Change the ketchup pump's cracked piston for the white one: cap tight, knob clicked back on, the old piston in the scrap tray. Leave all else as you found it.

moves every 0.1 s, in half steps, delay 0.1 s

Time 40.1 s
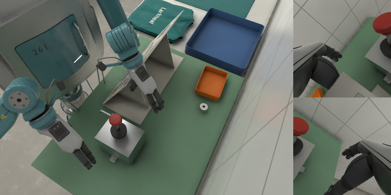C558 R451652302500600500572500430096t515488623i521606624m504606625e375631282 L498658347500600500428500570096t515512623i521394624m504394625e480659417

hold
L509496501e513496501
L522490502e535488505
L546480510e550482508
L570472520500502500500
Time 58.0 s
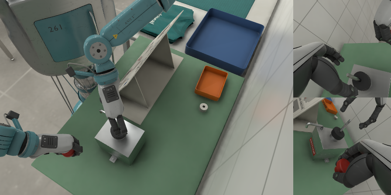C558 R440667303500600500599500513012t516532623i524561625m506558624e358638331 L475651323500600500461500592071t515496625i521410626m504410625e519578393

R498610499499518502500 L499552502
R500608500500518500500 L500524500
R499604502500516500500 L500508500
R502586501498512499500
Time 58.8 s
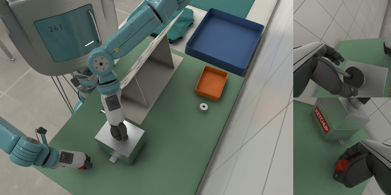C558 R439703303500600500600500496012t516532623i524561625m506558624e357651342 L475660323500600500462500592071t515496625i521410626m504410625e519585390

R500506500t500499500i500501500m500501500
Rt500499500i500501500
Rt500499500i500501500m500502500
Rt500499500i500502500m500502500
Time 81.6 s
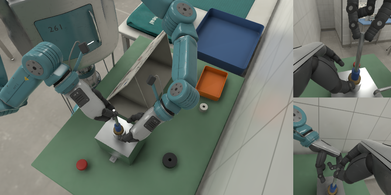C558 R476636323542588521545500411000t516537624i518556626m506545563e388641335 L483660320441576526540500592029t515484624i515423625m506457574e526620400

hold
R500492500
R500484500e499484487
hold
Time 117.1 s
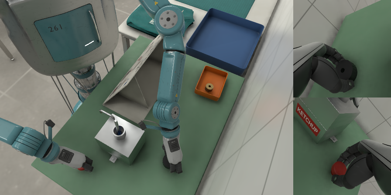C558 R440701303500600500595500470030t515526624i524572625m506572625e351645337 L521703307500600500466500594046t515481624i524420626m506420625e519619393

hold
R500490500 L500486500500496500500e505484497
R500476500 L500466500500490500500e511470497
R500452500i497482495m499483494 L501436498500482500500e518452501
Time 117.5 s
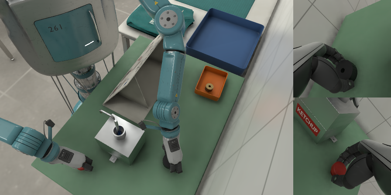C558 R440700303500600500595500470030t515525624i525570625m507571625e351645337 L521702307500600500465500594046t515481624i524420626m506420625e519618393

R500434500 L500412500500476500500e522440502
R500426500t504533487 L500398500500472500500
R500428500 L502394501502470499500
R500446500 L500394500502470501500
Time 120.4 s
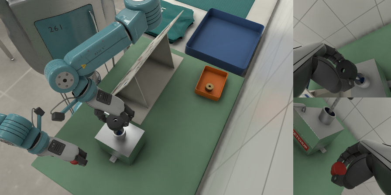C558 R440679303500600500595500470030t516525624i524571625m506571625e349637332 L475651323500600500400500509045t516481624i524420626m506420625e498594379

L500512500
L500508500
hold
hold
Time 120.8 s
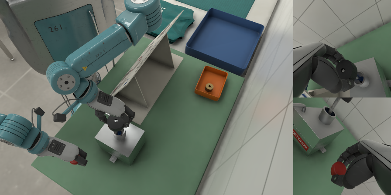C558 R440679303500600500595500470030t516525624i524571625m506571625e349637332 L475653324500600500400500509045t516481624i524420625m506420625e498595379

L500510500
L500524500
L502544501e500538500
L502558501e496550499
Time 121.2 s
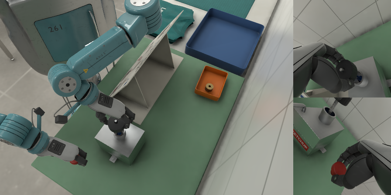C558 R440679303500600500595500470030t516525624i524571625m506571625e349637332 L475657324500600500400500509045t516481624i524420626m506420625e498597379

L502554501e498542501
L500540500e498534501
L499528502e498530501
L499520502e501526504
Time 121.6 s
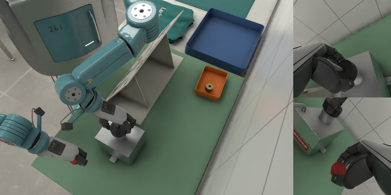C558 R440679303500600500595500470030t516525624i524571625m506571625e349637332 L475667324500600500400500509045t516481624i524420625m506420625e498605379

L500512500e499514502
R500502500 L500512500
Lt504463487i497522496m501520494
hold
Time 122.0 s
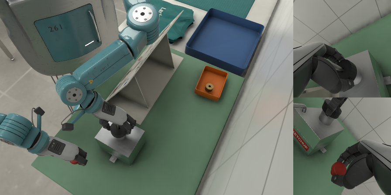C558 R440679303500600500595500470030t516525624i524571625m506571625e349637332 L475667324499600500400499509045t516480624i524420625m506420625e498608380

hold
L500506500
L500502500
L500498500
L500494500
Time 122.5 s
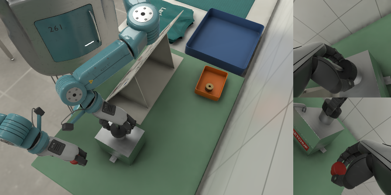C558 R440679303500600500595500470030t516525624i524571625m506571625e349637332 L475667324499600500400499509045t516480624i524420625m507420625e498608380

hold
hold
hold
L500502500
L500506500
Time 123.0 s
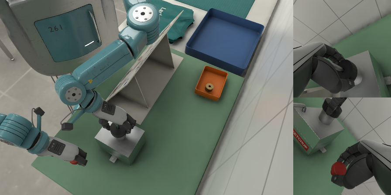C558 R440679303500600500595500470030t516525624i524571625m506571625e349637332 L475666324500600500400500509046t517481624i524420625m507420625e498608380

L500510500
L500512500
hold
hold
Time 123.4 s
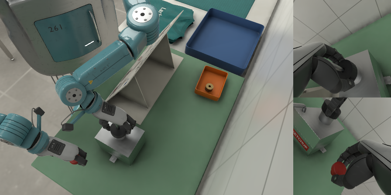C558 R440679303500600500595500470030t516525624i524571625m506571625e349637332 L475668324499600500400499509046t517481624i524420625m507420625e498609380

Rt502532488 L502504501500542500500
L504504499500578500500t502471492i498516498m499515496
L509500496500562500500t500490498i500505499m500505499e553480518
L512498493502526501500t500501500i500499500m500499500
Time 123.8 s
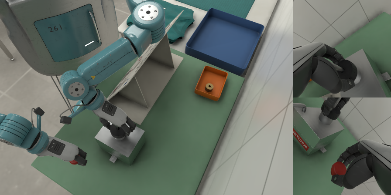C558 R440679303500600500595500470030t515525624i524571625m506571625e349637332 L475668324500600500407500536046t516481624i523420625m507420625e504607382

L515498491i500498500m501498500
L516498494t500499499i500496500m500496500
L518500501t501498499i500496500m500496500
L521500506498498499500t500499499i500495500m500495500
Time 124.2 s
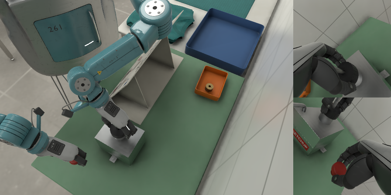C558 R440679303500600500595500470030t515525624i524571625m506571625e349637332 L477668323500600501411499546055t516489624i523419625m507419625e507605383

L528500511498496499500t499499500i500497500m500497500
L538500514500496500500t498496500i501500500m500500501
L550500505500496500500t498493501i500503500m500503501
L556500492500494500500t499490501i500503500
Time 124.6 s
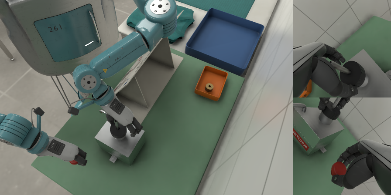C558 R440679303500600500595500470030t515525624i524571625m506571625e349637332 L481668325500600500411500545066t515496624i524415625m507415625e512606385

L549500471500494500500t502489501
L533500455500494500500t505489501
L505500448498494499500t507492500
L482500450498494499500t508497500e449498472
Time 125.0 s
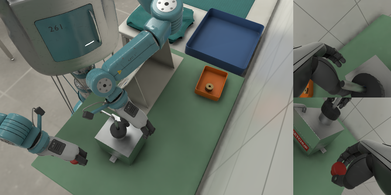C558 R440679303500600500595500470030t515525624i524571625m506571625e349637332 L491668321500600501409499542053t510486624i524418625m507418626e514606387

L460500463500494500500t508501500
L447502480500494500500t506505501
L447502507t503508501
L454502527498496499500t500510501
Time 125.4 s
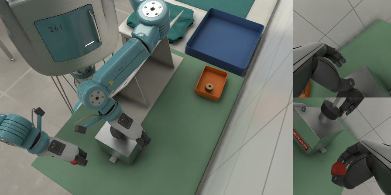C558 R440679303500600500595500470030t515525624i524571625m506571625e349637332 L485668313499600501408499538046t519479624i524418625m507418626e504606381

L470502544500496500500t496511500
L488502553501496498500t493510500
L513502553502494499500t491507499
L534502544502494501500t490501500
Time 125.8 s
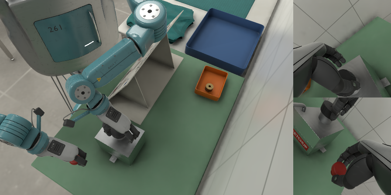C558 R439679303500600500595500470030t515525624i524571625m506571625e349637332 L478668320500600500407500536059t524492625i524418625m507418626e504607382

L549502527502494501500t490496500
L556502508t492491500
L552502485501494498500t496489500
L542500466t501488500
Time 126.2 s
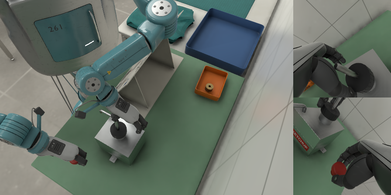C558 R440679303500600500595500470030t515525624i524571625m506571625e349637332 L486669327500600501405499532065t510498624i524418625m507418626e512607386

L519500451500494500500t505490500
L496500445498494499500t508493500
L470502455498494499500t509498501
L454502471t509502501
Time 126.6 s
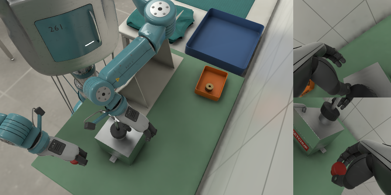C558 R440679303500600500595500470030t515525624i524571625m506571625e349637332 L491669318500600501404500528049t509482623i524418625m507418626e509608384

L445502496500496500500t506507501
L445504519500494500500t503510501
L459504539t498512501
L477502550500496500500t494512501
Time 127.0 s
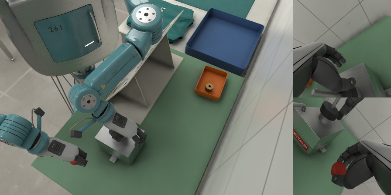C558 R440680303500600500595500470030t515525624i524571625m506571625e349637332 L482669315500600500403500525047t523480624i524418625m507418626e500609380

L502504554500496500500t492509500e536500514
L524504552500496500500t491503500e543496516
L542502536502494499500t490497500
L553502518502494499500t491492500
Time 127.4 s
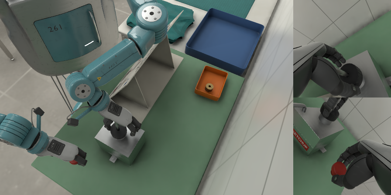C558 R440679303500600500595500470030t515525624i524571625m506571625e349637332 L480669325500600499402500522066t519499624i524418625m507418626e506609383

L555502494500494500500t495489500
L548502473500494500500t501487500
L530500458t505489501
L507500448500494500500t508492501
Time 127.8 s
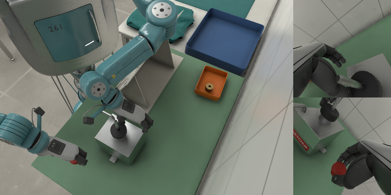C558 R440679303500600500595500470030t515525624i524571625m506571625e349637332 L490670326500600500402500518059t506492623i524418625m507418626e511609386

L480500451t509497501
L460500463500494500500t509501501
L448502484t507505501
Rt504532488i497481494m500483493 L445502506498496499500t504509501
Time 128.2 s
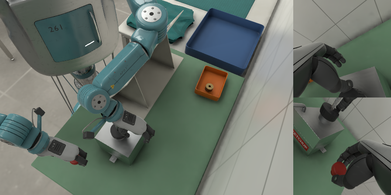C558 R440679303500600500595500470030t515525624i524571625m506571625e349637332 L489670316500600501401499515046t515479624i524418625m507418626e502609381

L451502529498496499500t500511500
L464504544500496500500t495514500
L479504550502496501500t492516500
Rt503534487i498480494m500483493 L488504553t485519501
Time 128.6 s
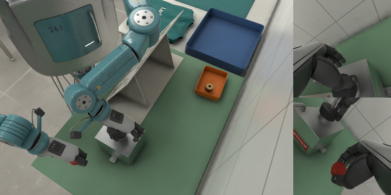C558 R440680302500600500595500470030t515525624i523571625m506571625e349637332 L481670319500600499401500510044t531477623i524418625m507418626e499611380

L494504548t476521501
L495504544506504500500t468523501
L482506545506506500500t461522501
L468506543t456521500
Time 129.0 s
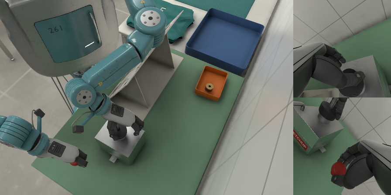C558 R440680302500600501595500470030t515525624i523571625m506571625e349637332 L482669323500600498400500505049t545482621i524418625m507418626e502612382

L458506533t450521499
L456506517t456519501i500503500m500503499
L497494512498500499500t464522502i500498500m500498500
Lt462525501m500497500
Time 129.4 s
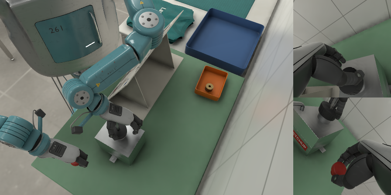C558 R440680302500600501595500470030t515525624i523571625m506571625e349637332 L480669323501600498400501502044t544477621i524418625m507419626e500612381

L497498520t461524498
Lt460519497
Lt459519497
Lt459516496
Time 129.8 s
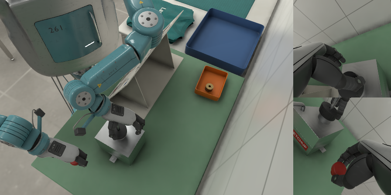C558 R440680302500600501595500470030t515525624i523571625m506571625e349637332 L483668322502600495400502497059t538490623i524416625m507416626e500612381

Lt460514496
Lt460511496
Lt461508496
Lt455508494
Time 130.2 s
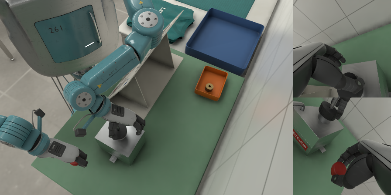C558 R440680302500600501595500470030t515525624i523571625m506571625e349637332 L483668322502600495400502496059t536490622i524416625m507416626e500612381

Lt456509495
L485498527t459510496i500498500m500498500
L485494527t456511495
L485492527t457512495
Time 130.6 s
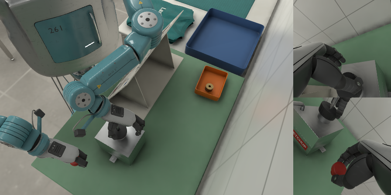C558 R440680302500600501595500470030t515525624i523571625m506571625e349637332 L482668322502600495400502496058t535488622i524416625m507416626e500612381

Rt502534487 L485492527
hold
Lt460510496
Lt456510495
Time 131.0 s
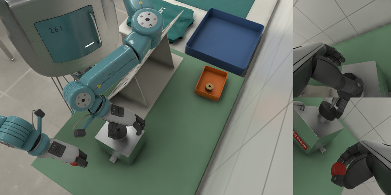C558 R440680302500600501595500470030t515525624i523571625m506571625e349637332 L483668322503600495400502496061t534490622i524414625m507414626e500612381

Lt460508495
Lt494498500
Lt516494506
Lt520493507
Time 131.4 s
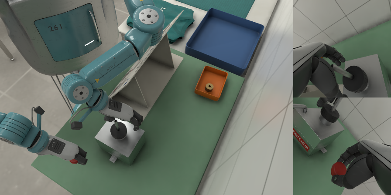C558 R440679303500600500595500470030t515525624i523571625m506571625e349637333 L480667326501600497400501501070t494500618i524414625m507414626e501612382

Lt516495504
Lt513495502
L500502494500502500500t513496501
L492502490502504501500t514495501
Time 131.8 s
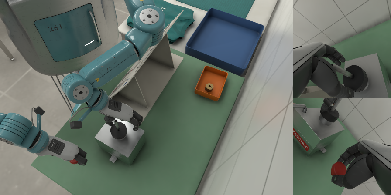C558 R440679303500600500595500470030t515525624i523571625m506571625e349637332 L480667326501600497400501503066t507496623i524414625m507414626e502612382

L487502488502506501500t515494501
L483502487504506501500t512494501
L484506492504506501500t506495501
L489510495502504501500
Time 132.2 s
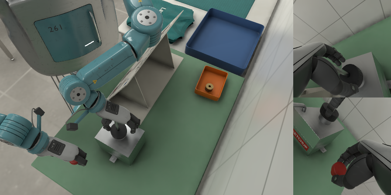C558 R440679303500600500595500470030t515525624i523571625m506571625e349637332 L477668324500600499400500507063t520492624i524414625m507414626e500612381

L494514498t495495500i500504500m500505500
L498510499t493491500i500510500m500510500
Lt493490499i500512500m500512500
Lt496499500i500512500m500512500
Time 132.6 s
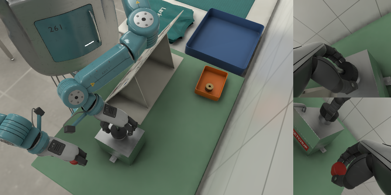C558 R440679303500600500595500470030t515525624i523571625m506571625e349637332 L476670323500600500400500509053t519487625i524418625m507418626e498613380

Lt498491498i500502499m500504498
Lt500475494i499508498m499510496
Lt502460488i498513497m499515494
Li498515497
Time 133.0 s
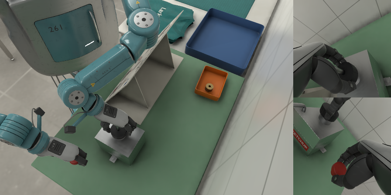C558 R440679303500600500595500470030t515525624i523571625m506571625e349637332 L476670323500600500400500509047t517485624i524423625m507423625e498613380

Lt502461488i498519496m499521494
L502500501i498520496
Lt502461487
Li498519496
hold
L501500502500502500500
L501500502500514500500
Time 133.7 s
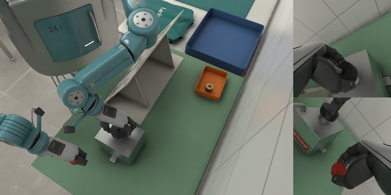C558 R440679303500600500595500470030t515525624i523571625m506571625e349637332 L476670323500600500400500509045t517483624i524424625m506423625e498613380

L499500502500530500500
L499500502500540500500
L500500500500542500500e536486512
L499500498500544500500t495461487m501518494
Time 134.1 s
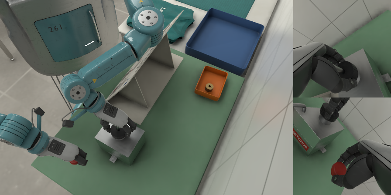C558 R440679303500600500595500470030t515525624i523571625m506571625e349637332 L476670323500600500404500527044t523483624i522423625m505424625e502612382

L497500497500544500500t491461487
L499500498500486500500t487462487
Lt483462487i501521495
hold
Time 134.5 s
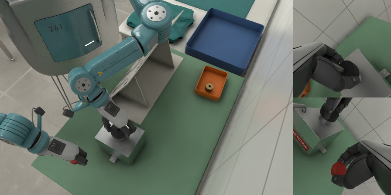C558 R440679303500600500595500470030t515525624i523571625m506571625e349637332 L476670324500600500408500540042t529482624i521423625m504426625e506611383

L500500500
Lt487461487i500520496
Lt494478495i500511498m501510497
L500498500t499498500i500501500m500501500
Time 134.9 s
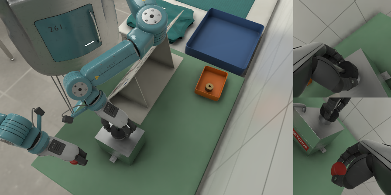C558 R440679303500600500595500470030t515525624i523571625m506571625e349637332 L476670323500600500406500533044t525483624i522423625m504425625e504612382

Lt500501500i500499500m500499500
Lt499501500i500499500m500499500
L500492500t498501500i500498500m500498500
L500476500t499502500i500498500m500498500
